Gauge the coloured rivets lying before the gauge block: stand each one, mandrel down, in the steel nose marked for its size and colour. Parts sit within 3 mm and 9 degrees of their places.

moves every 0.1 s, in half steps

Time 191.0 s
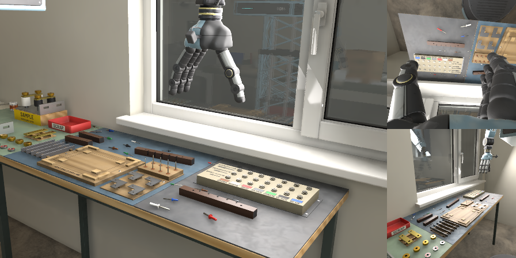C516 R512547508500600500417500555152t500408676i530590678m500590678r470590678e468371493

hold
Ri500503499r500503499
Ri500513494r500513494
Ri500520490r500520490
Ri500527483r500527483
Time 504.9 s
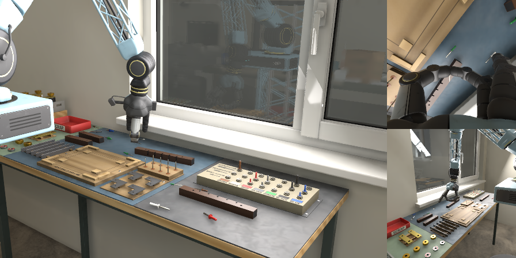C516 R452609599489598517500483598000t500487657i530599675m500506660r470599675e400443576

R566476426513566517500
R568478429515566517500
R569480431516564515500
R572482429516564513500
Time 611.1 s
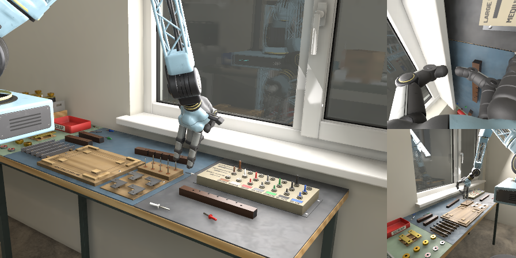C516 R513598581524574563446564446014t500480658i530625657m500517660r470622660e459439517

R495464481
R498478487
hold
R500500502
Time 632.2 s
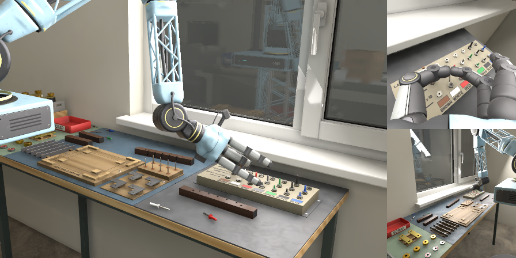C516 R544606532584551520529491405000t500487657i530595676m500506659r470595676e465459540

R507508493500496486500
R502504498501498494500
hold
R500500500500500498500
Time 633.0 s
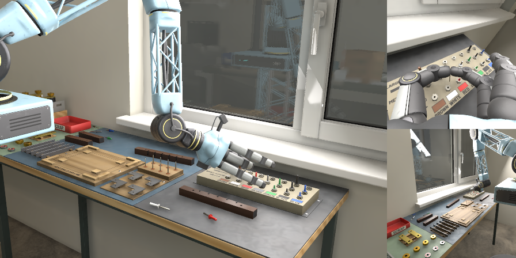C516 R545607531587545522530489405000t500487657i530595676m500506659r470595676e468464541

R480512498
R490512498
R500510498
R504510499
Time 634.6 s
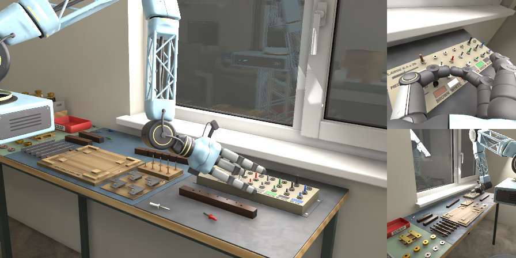C516 R539611529587545522530489405000t500486658i530595676m500506659r470595676e471468541

Rt500504498m500496499
R500498500t500503498i500505498m500498499r500505498
Ri500508496r500509496
Ri500509496r500509496
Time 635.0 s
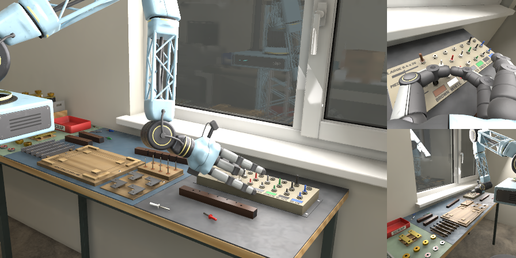C516 R539611529587545522530489405000t500486658i530599674m500506660r470599674e471468541

Ri500507496m500496498r500507497
R500504500r500504498
R500512500
R500516500
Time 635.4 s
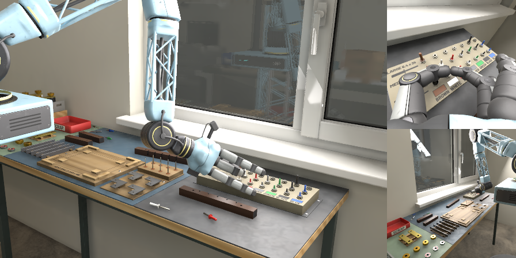C516 R539612529587545522530489405000t500486658i530605671m500506660r470605671e471469541

R500516500i500499501r500499500
R500510500i500498501r500498501
Rt500503499r500498501
Rt500504498i500497501m500495497r500498501
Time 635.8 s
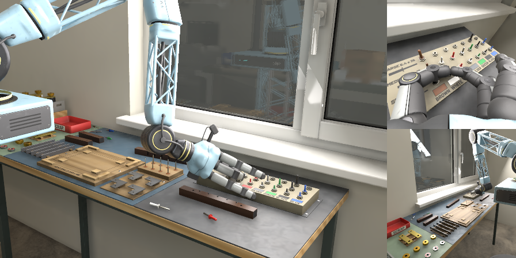C516 R539614529587545522530489405000t500486658i530604672m500506660r470604672e472471541

Ri500497502r500497502
Ri500497502r500496502
Rt500503499i500498501m500496498r500498501
R500502500t500501500i500501499m500499500r500501499
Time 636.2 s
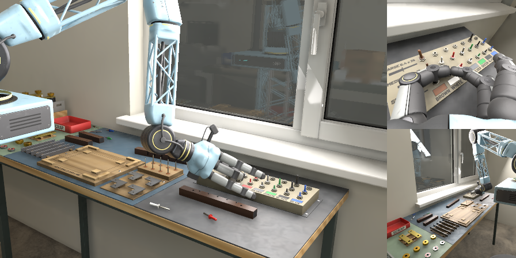C516 R539614529587545522530489405000t500486658i530600673m500506660r470600674e472471541

Rt500499500m500501500r500503498
Ri500505497m500502500r500505497
Rt500495500i500512493m500507500r500512493
R500500500t500492500i500517489m500510500r500514491
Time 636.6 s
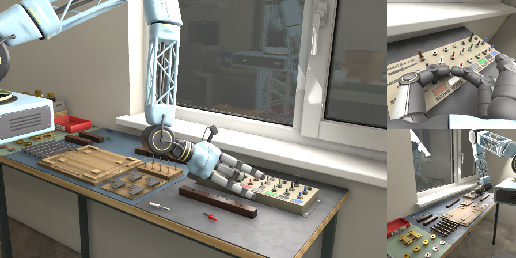C516 R539614529587545522530489405001t500484658i530606670m500509660r470607670e472471541

R500498500t500494500i500516489r500513491
R498490500t500497500r500511492
R494478501t500501500i500506495r500508494
R491466503t500501500r500505496e479466502
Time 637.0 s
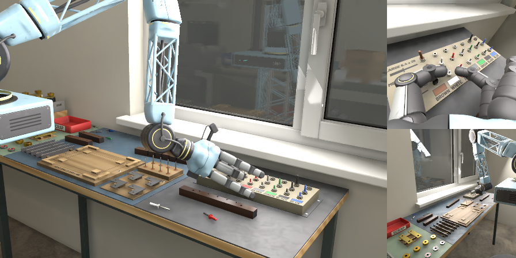C516 R538612529587545522530489405015t500479658i530622659m500517660r470623659e471469541

R493464503i500502498e477464502
R498474502
Ri500501499
R500500500
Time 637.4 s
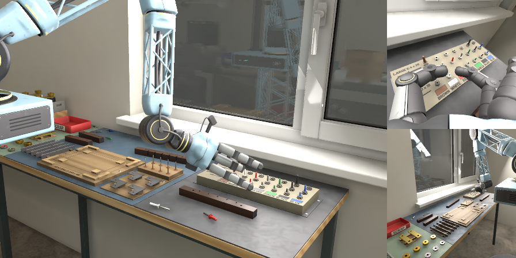C516 R537607529587545522530489405014t500480658i530624657m500517660r470625657e468464541

hold
hold
R499494496503504507500
R496488491508512514500
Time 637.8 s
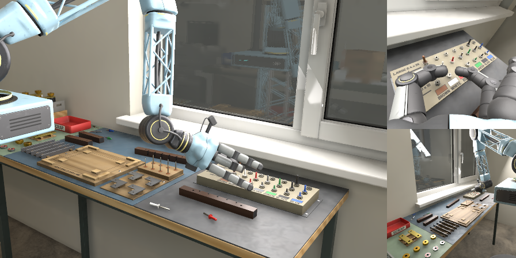C516 R537607529586546522529490405014t500480658i530624657m500517660r470625657e468463541

R490486478512520523500
R484490463515528529500
R481494448518534538500
R475498437519540542500
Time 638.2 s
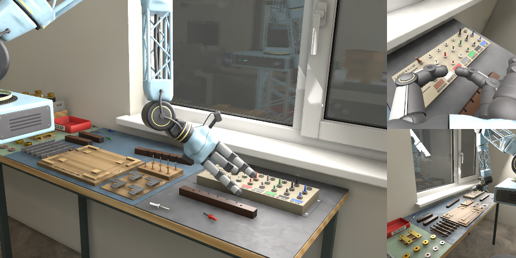C516 R534606522579560512512504401014t500480658i530624657m500517660r470625657e464451531

R472502430519542542500
R470508428517544542500
R471510424517546542500e482458440
R471512424515548541500e487468445
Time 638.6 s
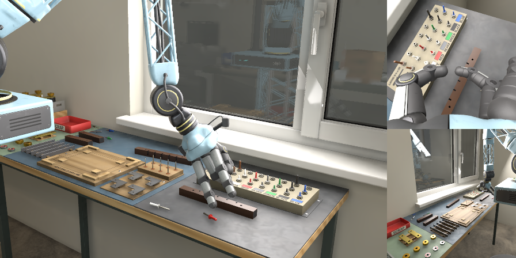C516 R528607507562579500479517404014t500480658i530624657m500517660r470625657e460440517

R471516424513550541500e495478448
R473518424511550541500e502488454
R473522426511550541500e510500467
R476522429509550540500e518512479
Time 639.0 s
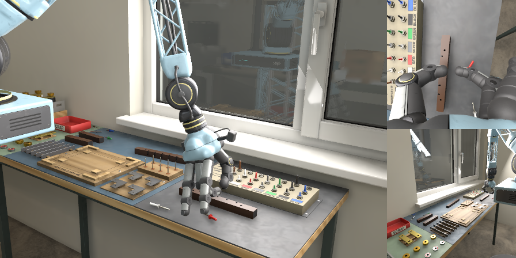C516 R522611492536593491443514419014t500480658i530624657m500517660r470625657e460438508

R481524438505546538500e523524494
R484526450504542535500
R490524466503532529500
R496518479500522520500
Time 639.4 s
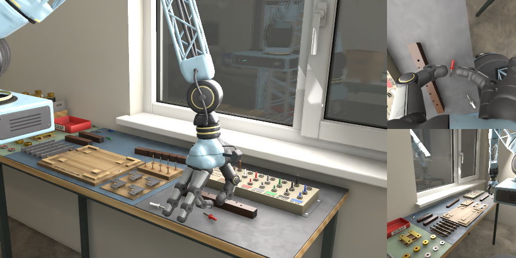C516 R518616482512598488421502438014t500480658i530624657m500517660r470625657e465443507

R500512490500512512500
R500506498
R500502498500502502500
hold
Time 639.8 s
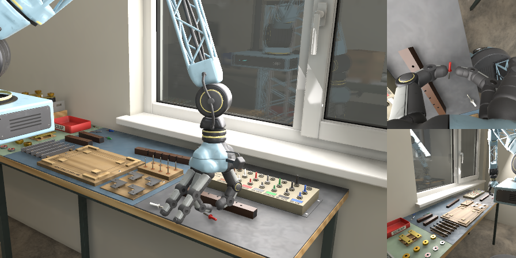C516 R517618480504599488417496444014t500480658i530624657m500517660r470625657e467445508

hold
R500522502500502500500
R500542500500504500500
R502544500500504500500
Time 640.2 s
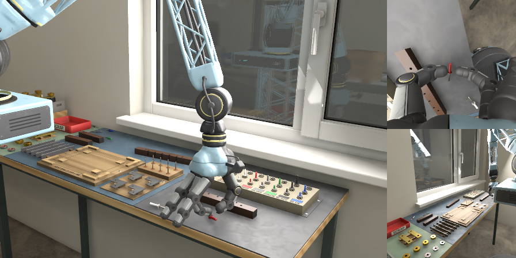C516 R517622480503599487416496446014t500480658i530624657m500517660r470625657e470449509

R502526500
R498514500
R498512500
hold
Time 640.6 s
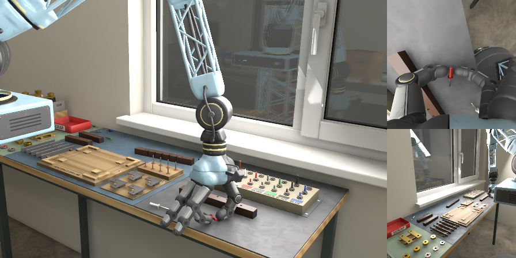C516 R518626480503599487416496446013t500481657i530624657m500517660r470625657e472452508

hold
R500502500t500501501m500498500
R500502502t500504501m500495500
hold
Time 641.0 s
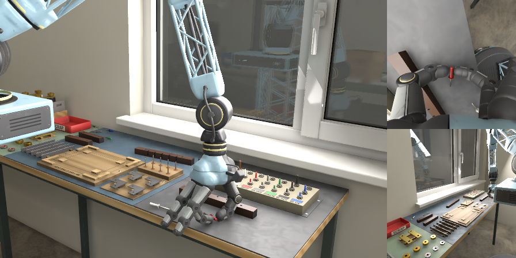C516 R518626480503599488416496446010t500482657i530624657m500516660r470625657e472452508

Rt500504501m500495500
Rt500503501m500495500
Rt500503500m500495500
R498502500t500499500m500499499
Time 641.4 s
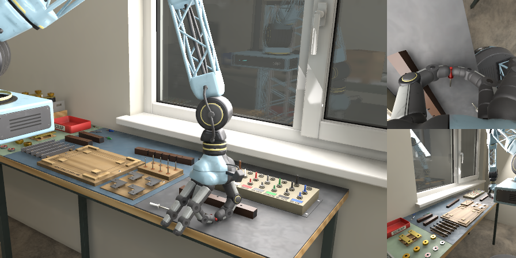C516 R518626481503599488416496447002t500485658i530624657m500511661r470625657e472452508

Rt500501499i500497503m500497498r500498502
Rt500502498i500494505m500494496r500494505
Rt500503498i500493506r500491508
Rt500504499i500492506m500493497r500492506
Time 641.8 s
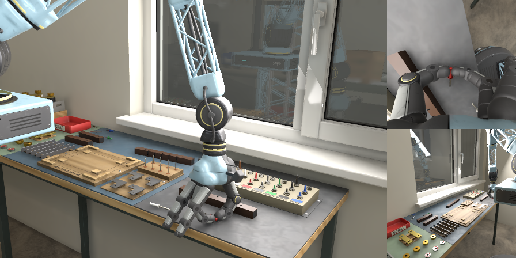C516 R518626480503599488416496447001t500485657i530618662m500510659r470618663e472452509

Rt500504499i500492506r500492506
R500494500i500492506r500492506
R498486500i500492505r500492505
R500476500t500505498i500492505r500493505
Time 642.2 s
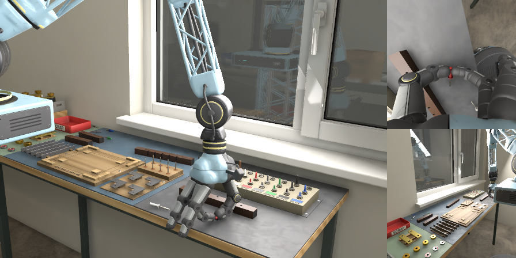C516 R518624480503599488416496446001t500486657i530608669m500509660r470608670e472451509

R500472500i500492505m500493497r500495503
R500480500t500503499i500492505m500495498r500496502
Rt500502499i500494503m500497498r500502499
Ri500499500m500498499r500502498
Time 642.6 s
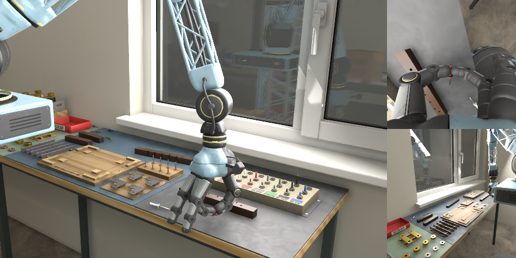C516 R518621481503599487416496446000t500486657i530599674m500508659r470607671e469448509

Ri500504498r500503498
Ri500506497r500506496
R503490505499496494500i500505497r500510493
R510472514500490486500
